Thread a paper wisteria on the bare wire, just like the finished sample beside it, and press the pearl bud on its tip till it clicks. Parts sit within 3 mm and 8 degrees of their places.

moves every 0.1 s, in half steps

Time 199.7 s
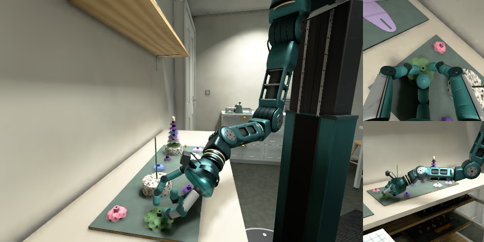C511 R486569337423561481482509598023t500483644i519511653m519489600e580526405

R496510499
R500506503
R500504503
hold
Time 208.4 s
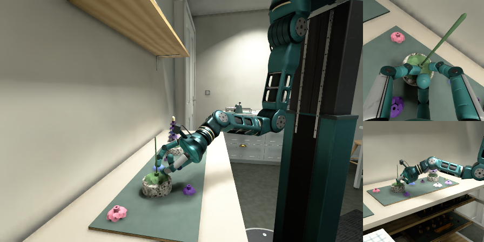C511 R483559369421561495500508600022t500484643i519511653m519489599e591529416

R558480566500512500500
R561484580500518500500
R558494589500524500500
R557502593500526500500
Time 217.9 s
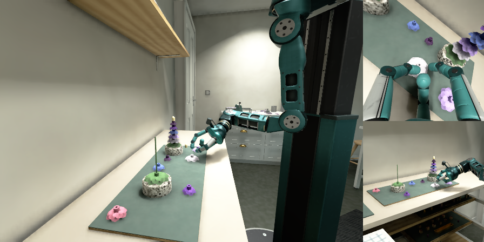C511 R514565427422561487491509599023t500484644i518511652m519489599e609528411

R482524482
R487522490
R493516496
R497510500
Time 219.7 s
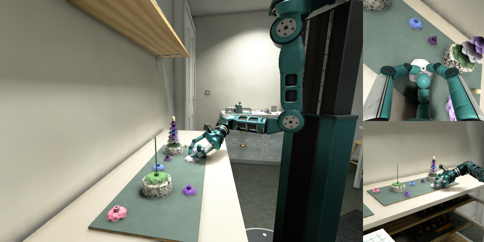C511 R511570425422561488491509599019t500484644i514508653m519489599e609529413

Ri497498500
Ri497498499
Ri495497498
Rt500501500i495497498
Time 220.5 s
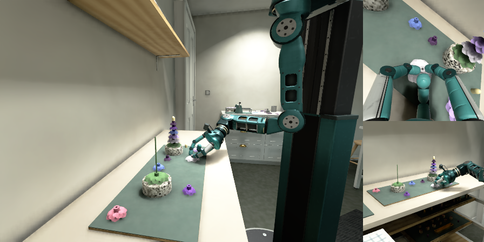C511 R511570425422561488491509599016t500484643i510506653m519489599e609529413

R500498500i497498498
R500496500
R499490499
R494474489
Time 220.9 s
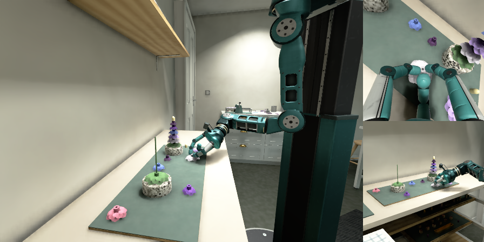C511 R511568425422561488491509599016t500485643i511506653m519489599e609529413

R490458473
R481440453500502500500
R474428435500504500500
R470426422499504501500
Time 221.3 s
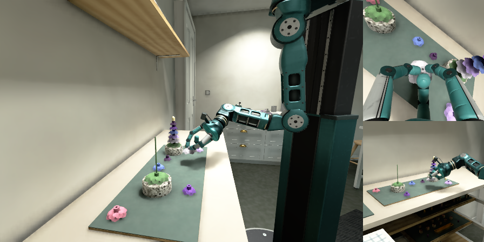C511 R507555414422562490493508599016t500485643i511506653m519489599e612528414

R468428415499504501500
R467432414499504501500
R467434411499504501500
R466434410499504501500
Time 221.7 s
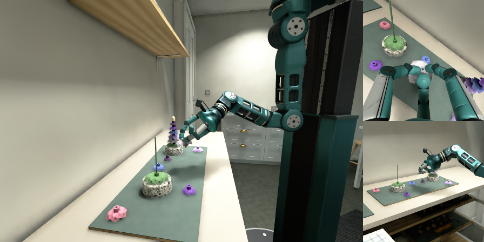C511 R500541396421561492497508600016t500485643i511506653m519489599e608529419

R466436410500504500500
R466438412
R468440418499502501500
R473452436499502501500
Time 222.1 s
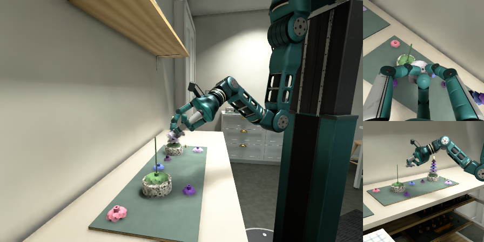C511 R493528378421561494499508600016t500485643i511506653m519489599e594529417

R480466458
R491484480
R497494494
hold
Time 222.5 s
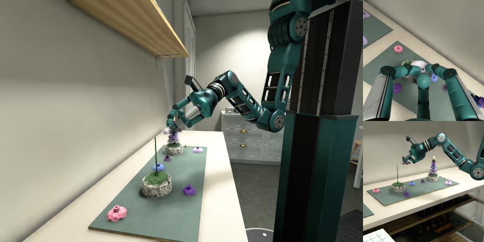C511 R491525374421561495500508600016t500485643i511506653m519489599e588528415

hold
hold
R477502486499500501500
R455502475497500503500
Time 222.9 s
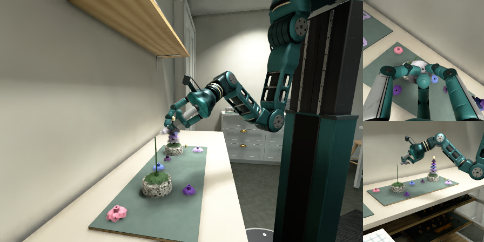C511 R488525373420560494499509600016t500485643i511506653m519489599e587528414

R448502471499500504500
R453504473499500504500
R467506482499500504500
R483508492
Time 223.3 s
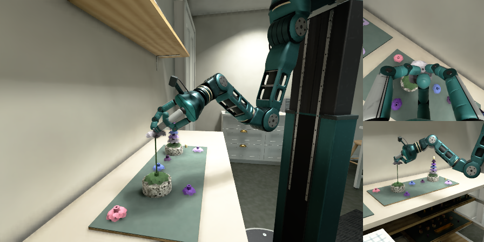C511 R479526368419558494500510600016t500485643i511506653m519489599e580527411

R496510499
R500514500
hold
R500504500
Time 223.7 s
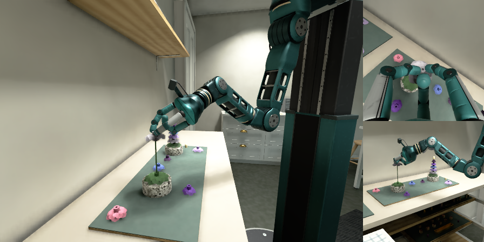C511 R479529368419558494499510599016t500485643i511506653m519489599e580527411

hold
hold
R500522500
R500546500
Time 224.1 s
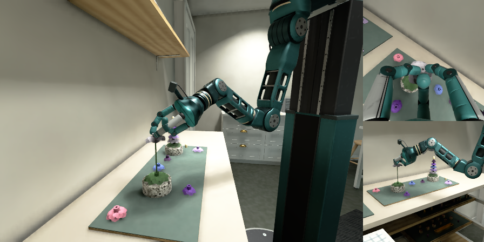C511 R479532368419558494499510599016t500485643i511506653m519489599e581527412

R500566500
R500574500
R500578500
R501578501
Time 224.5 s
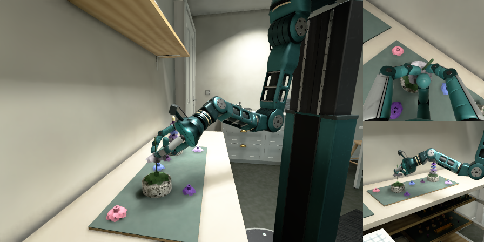C511 R479547368419558494499510599016t500485642i511506653m519489599e585528413

R500564500
R500548500
R500526500
hold
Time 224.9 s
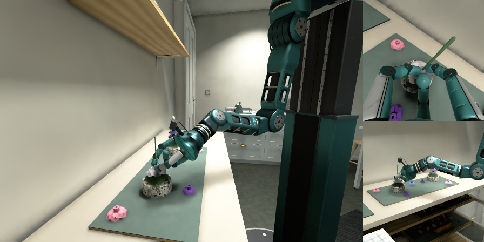C511 R479556368419558494499510599016t500485642i511506653m519489599e587528414

hold
hold
Rt500498501i503502499
R500500500i503502500
Ri503502500
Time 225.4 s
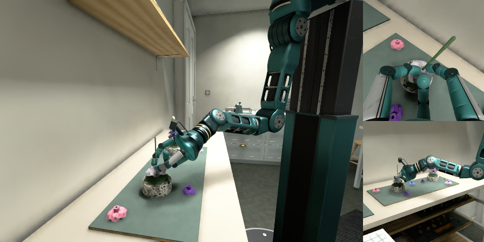C511 R479556368419558494499510599019t500484643i513507652m519489599e587528414

Ri503502500
Ri504502500
Rt500501500
Ri502501501
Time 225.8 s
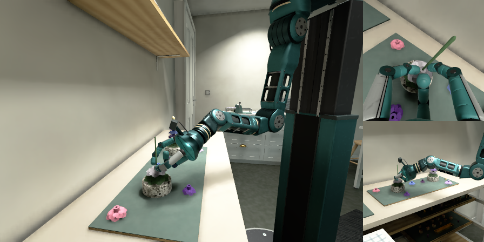C511 R479556368419558494499510599022t500483643i516510652m519489599e587528414

hold
hold
Rt500501499
hold
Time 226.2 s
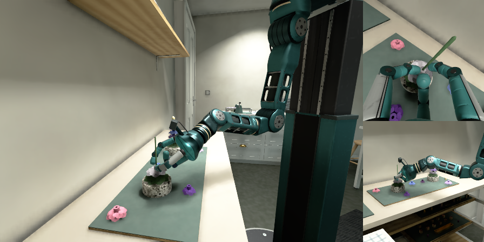C511 R479556368419558494499510599022t500484643i517510653m519489599e587528414

R503496497
R510492499t500501499
R520488506
R533488527t500499501i501500500
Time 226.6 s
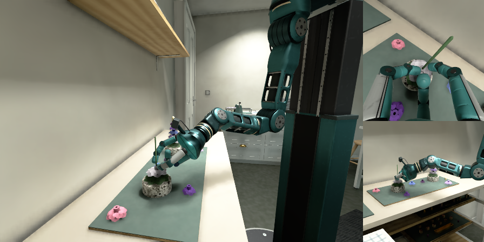C511 R481555368419558494499510599021t500485642i517510653m519489599e589528415

R544492552500502500500i501501499
R551496576500506500500
R550500592500508500500
R546502602500510497500t500500501
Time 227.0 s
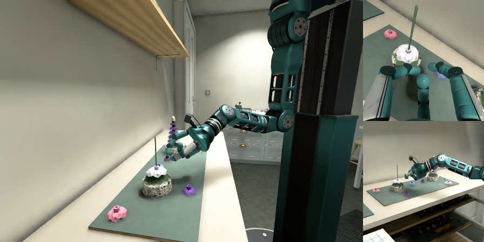C511 R491553382419558496502510599023t500484643i518511652m519489599e602529420

R539504606500512497500
R533506606501512499500
R530510606501512499500
R533512606501514499500
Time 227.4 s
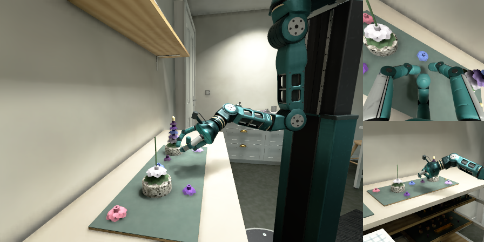C511 R499554405420559502510510599023t500484644i518511652m519489599e613528419

R539516606501514499500
R544516603503512497500
R550518600503512497500
R553518597501512499500
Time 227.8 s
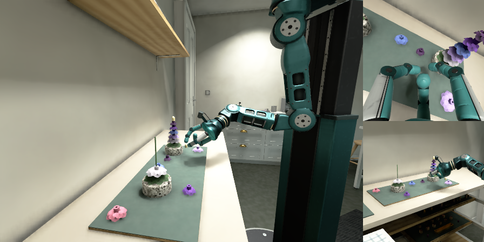C511 R507557424421560508517510598023t500484644i518511652m519489599e617527411

R557520596501512499500
R560520593503510497500
R560522590
R550522578500504497500
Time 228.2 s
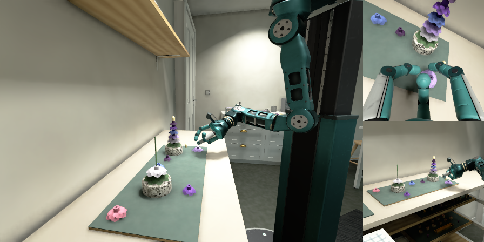C511 R520561446422561514524509597023t500484644i518511652m519489599e612527404

R536520558
R521514535
R509508517501502499500
hold
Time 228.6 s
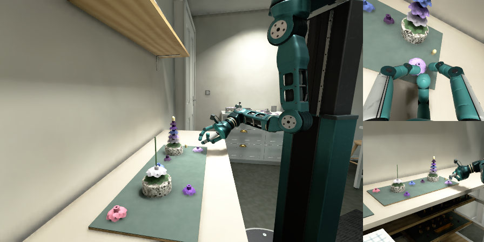C511 R525564454422561515525509596023t500484644i518511652m519489599e607528405

hold
hold
hold
R489510494
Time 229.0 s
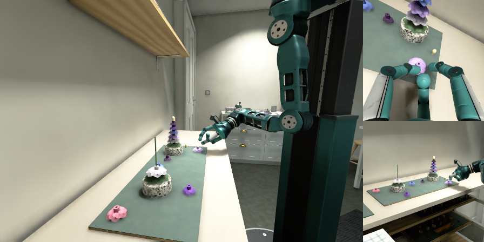C511 R525564454422561515526509596023t500484644i518511652m519489599e608528405

R477518489
R477522489
R484522493
R492516497
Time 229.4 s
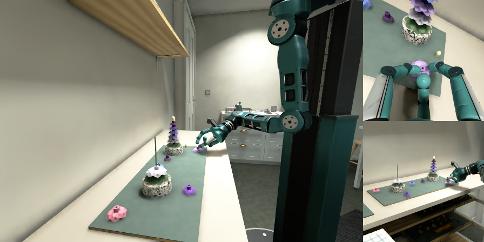C511 R521568452422561515526509596023t500484644i518511652m519489599e608528407

R497510500
R500506503
R500504503
hold
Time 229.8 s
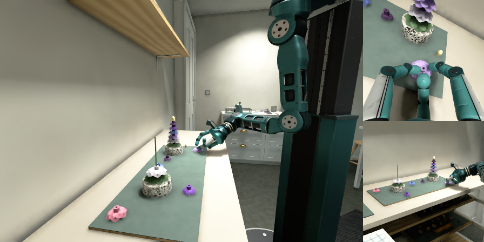C511 R521570452422561515526509596023t500484644i518511652m519489599e608528407

hold
Rt500499499
Rt500498499i497498500
Rt500499499
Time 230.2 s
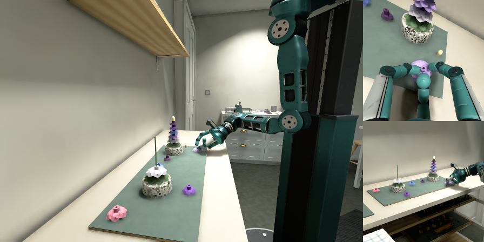C511 R521570452422561515526509596023t500483643i518510652m519489599e608528407

Rt500501500
Ri497498500
Ri497498500
Ri497498500
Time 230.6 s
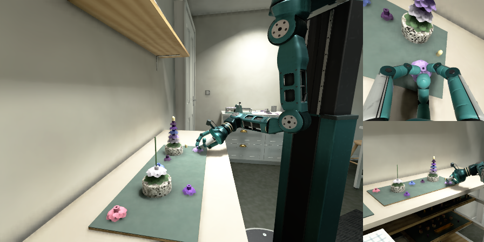C511 R521570452422561515526509596019t500484643i514508652m519489599e608528407

Ri497498500
Rt500500501i497498500
Ri497498500
Ri497498500
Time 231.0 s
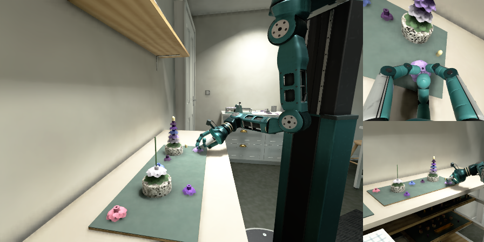C511 R521570453422561515526509596018t500484644i512507653m519489599e608528407

Rt500500499i496498500
Rt500499499i495497498
Rt500498499i495497497
Rt500499499i497498498
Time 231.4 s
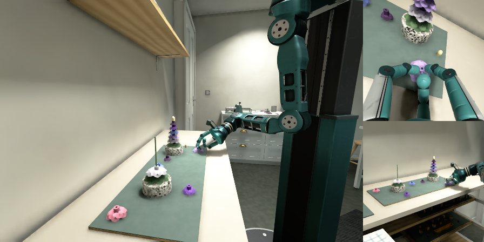C511 R521570452422561515526509596017t500482643i509505653m519489599e608528407

Rt500502498i499499498
R500498500
R500494500
R497484494
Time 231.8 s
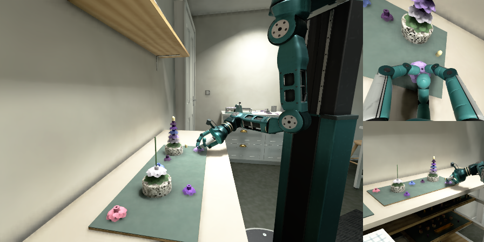C511 R521569452422561515526509596017t500483642i510506652m519489599e608528407

R491472483500498500500
R484460465500496500500
R477452444500494500500
R469446427500494500500
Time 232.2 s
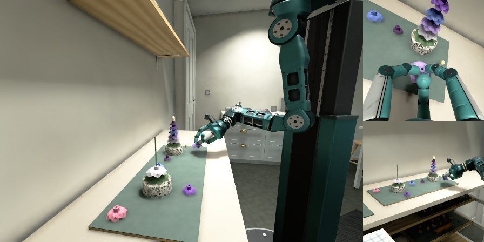C511 R518562445422562513524508597017t500483642i510506652m519489599e612527406

R466446418499492501500
R466450415499490501500
R466454415500488503500
R464454414500488503500
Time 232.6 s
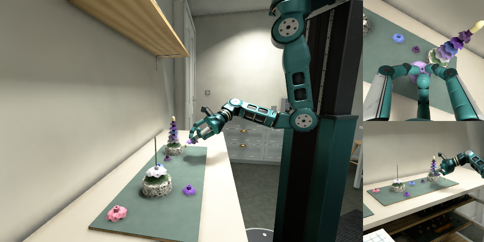C511 R510550426421561508517508598017t500483642i510506652m519489599e617527410

R464456414499488501500
R464456414500488500500
R466458412500490500500
R464458411499490501500
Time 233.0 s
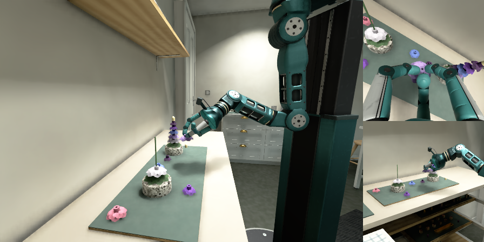C511 R503541407421561503510508599017t500483642i510506652m519489599e613528418

R464460411499488501500
R464458411500488500500
R467458411500490500500
R466458412497492500500
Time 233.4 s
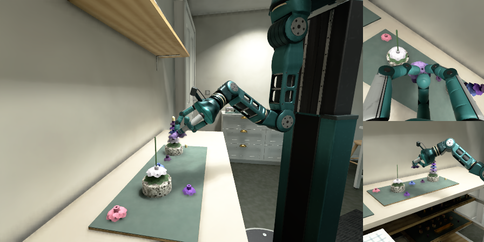C511 R496532388421561497503508600017t500483642i510506652m519489599e600529419

R467462417497492500500
R473466431
R480474449
R487484470
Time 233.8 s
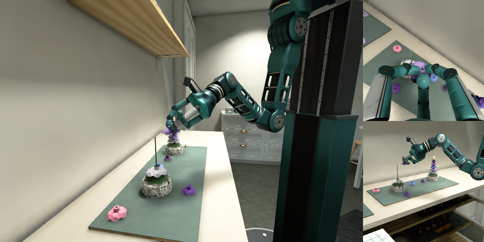C511 R490526375421561495500509600017t500483642i510506652m519489599e588528415

hold
hold
hold
hold
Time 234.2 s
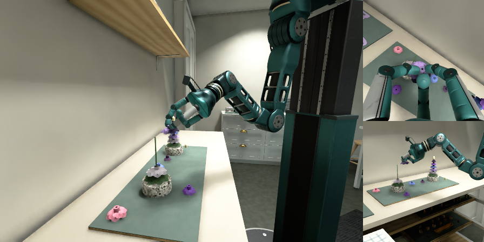C511 R490525374421561494500509600017t500483642i510506652m519489599e587528414

hold
R479500487
R460500478499500501500
R453502473499500504500
